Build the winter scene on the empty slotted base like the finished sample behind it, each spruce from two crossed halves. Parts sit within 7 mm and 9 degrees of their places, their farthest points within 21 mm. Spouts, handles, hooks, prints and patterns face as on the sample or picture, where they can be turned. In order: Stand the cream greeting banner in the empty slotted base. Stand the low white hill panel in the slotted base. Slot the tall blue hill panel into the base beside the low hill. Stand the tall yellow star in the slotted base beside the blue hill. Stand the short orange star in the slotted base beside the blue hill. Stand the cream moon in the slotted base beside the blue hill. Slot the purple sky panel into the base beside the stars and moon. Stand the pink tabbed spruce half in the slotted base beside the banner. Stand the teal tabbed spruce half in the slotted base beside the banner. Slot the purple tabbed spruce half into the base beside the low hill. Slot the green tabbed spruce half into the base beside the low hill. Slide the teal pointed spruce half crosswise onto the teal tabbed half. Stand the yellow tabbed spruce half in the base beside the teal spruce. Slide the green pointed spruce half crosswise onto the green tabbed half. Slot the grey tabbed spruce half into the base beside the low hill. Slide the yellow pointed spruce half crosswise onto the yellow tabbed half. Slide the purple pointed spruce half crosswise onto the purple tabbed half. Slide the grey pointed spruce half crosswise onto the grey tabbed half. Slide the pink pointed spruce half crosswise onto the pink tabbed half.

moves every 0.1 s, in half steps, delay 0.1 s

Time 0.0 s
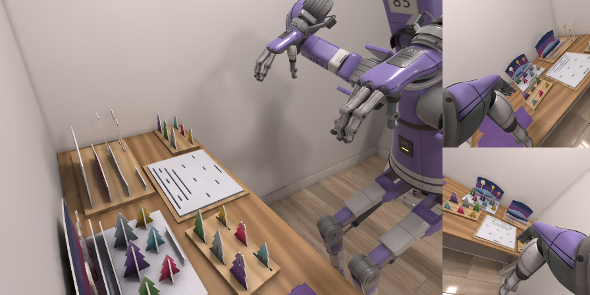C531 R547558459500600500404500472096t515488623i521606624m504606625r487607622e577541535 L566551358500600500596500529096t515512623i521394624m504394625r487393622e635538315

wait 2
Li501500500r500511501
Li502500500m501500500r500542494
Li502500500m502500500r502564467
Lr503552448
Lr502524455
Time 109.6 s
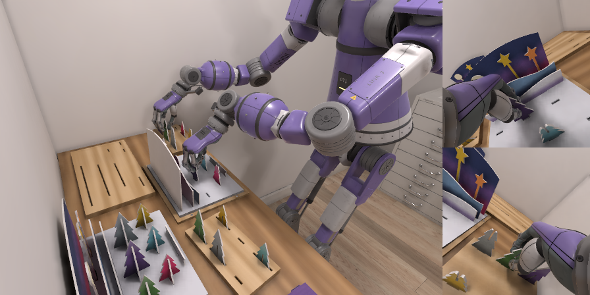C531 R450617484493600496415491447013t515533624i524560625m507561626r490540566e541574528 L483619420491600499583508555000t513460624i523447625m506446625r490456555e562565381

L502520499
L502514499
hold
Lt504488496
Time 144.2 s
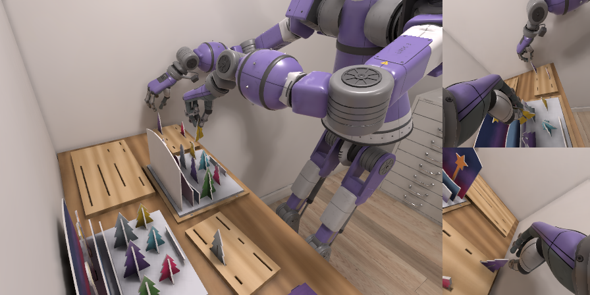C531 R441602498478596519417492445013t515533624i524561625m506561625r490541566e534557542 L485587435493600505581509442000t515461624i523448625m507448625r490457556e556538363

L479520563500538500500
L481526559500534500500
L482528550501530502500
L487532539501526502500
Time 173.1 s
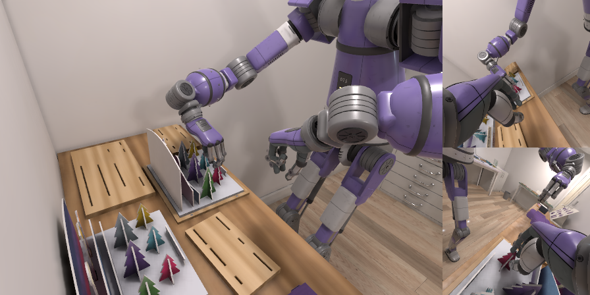C531 R499613420511599494568488427013t515533624i524562626m506560625r490540566e521566493 L539587373496600507553509416013t515467624i523439626m506439626r490460566e621527329

R496472508501506502500m501503501
R489458518501512502500
R477450537500518500500i500501500m500499499
R469452553500524500500
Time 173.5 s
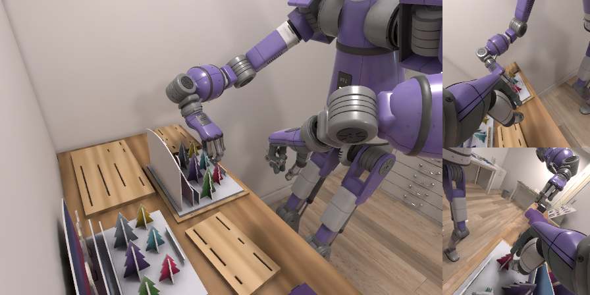C531 R498608422510599494565489424013t515533624i523559625m507563626r490540566e520565497 L539587373496600507553509416013t515467624i523439626m506439626r490460566e621527329

R458452568500530500500 L500500500
R454454576500534500500
R449458582500536500500
R447464584502536499500
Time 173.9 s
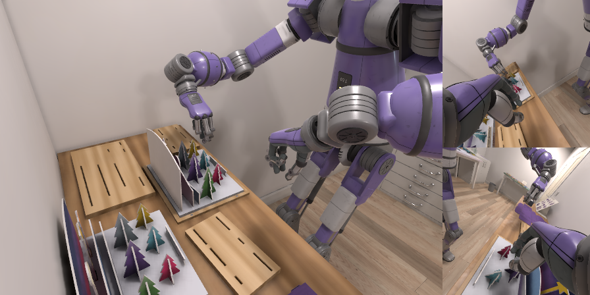C531 R488596437508599492545489411013t515533624i523561625m506561625r490540566e520561514 L539586373496600507553509416013t515467624i523439626m506439626r490460566e621527329

R446468585502536499500
R447472586501536502500
R446474589501536502500
R448478588501536502500
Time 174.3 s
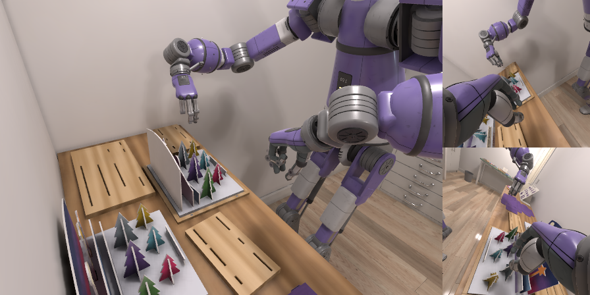C531 R477590455505599491520490403013t515533624i523561625m506561625r490540566e523557527 L539586373496600507553509416013t515467624i523439626m506439626r490460566e621527329

R450484581501534502500
R455490573503532500500e511476542
R461496561500526500500
R468502551500522500500
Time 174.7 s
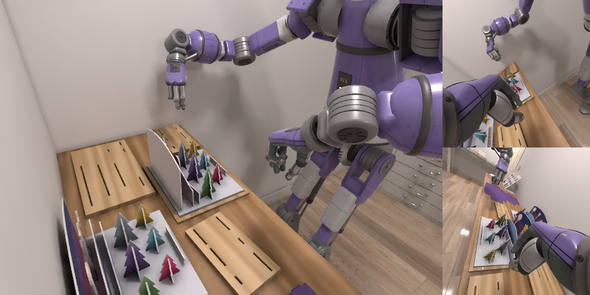C531 R466587471503600491496491401013t515533624i523561625m506561625r490540566e526553536 L539587373496600507553509416013t515467624i523439626m506439626r490460566e621527329

R481510534500514500500
R489514518501508502500
R495510506
hold
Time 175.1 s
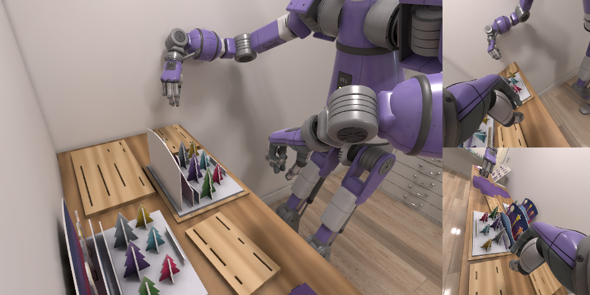C531 R462589478502599490487490401013t515533624i523561625m506561625r490540566e527553538 L539586373496600507553509416013t515467624i523439626m506439626r490460566e621527329

hold
hold
hold
hold
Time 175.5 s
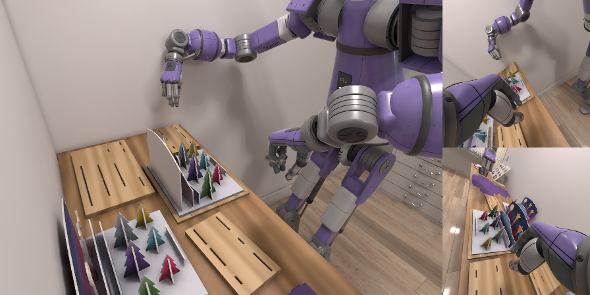C531 R462589478501600490487491401013t515533624i523561625m506561625r490540566e527553538 L539586373496600507553509416013t515467624i523439626m506439626r490460566e621527329

hold
hold
hold
hold
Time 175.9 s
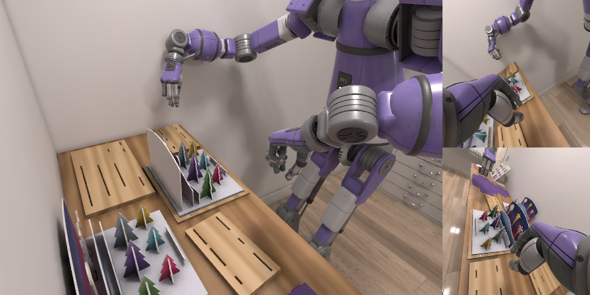C531 R462589478501600490487491401013t515533624i523561625m506561625r490540566e527553538 L539586373496600507553509416013t515467624i523439626m506439626r490460566e621527329

done
